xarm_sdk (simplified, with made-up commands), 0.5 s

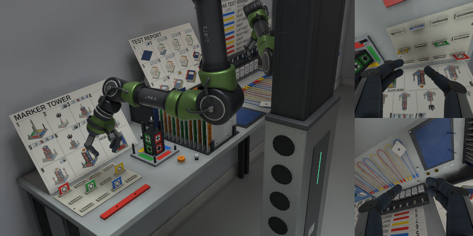R 329 -517 264, 29 -11 -95, 34 94 0, 50, tips 0 -34 145, 12 33 146, -12 33 146. L 435 308 120, 22 -13 -97, 33 94 -5, 42, tips 0 30 146, 12 -29 147, -12 -29 147. Base. Camera -462 914 715, 61 -67 -43, -76 -65 -6
right.set_servo_cartesian([328.7, -516.7, 263.5, -179.9, 18.3, 160.2])
right.set_gripper_position(334)
right.move_thumb(0.0, -33.6, 145.3)
right.move_index(11.5, 33.0, 146.4)
right.move_middle(-11.5, 33.1, 146.4)
left.set_servo_cartesian([435.0, 308.3, 120.3, -177.1, 14.5, 161.4])
left.set_gripper_position(282)
left.move_thumb(0.0, 29.8, 145.8)
left.move_index(11.5, -28.9, 146.5)
left.move_middle(-11.5, -29.4, 147.0)
base.move(0.0, 0.0, 0.0)

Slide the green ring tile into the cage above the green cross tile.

right.set_servo_cartesian([329.0, -516.4, 263.6, -179.9, 18.2, 160.2])
right.set_gripper_position(333)
right.move_thumb(0.0, -33.5, 145.4)
right.move_index(11.5, 33.1, 146.3)
right.move_middle(-11.5, 32.9, 146.4)
left.set_servo_cartesian([439.8, 391.1, 71.7, -175.8, 14.5, 192.3])
left.move_thumb(0.0, 30.0, 145.8)
left.move_index(11.5, -28.7, 147.0)
left.move_middle(-11.5, -29.3, 147.1)
base.move(-0.1, 0.1, 0.0)
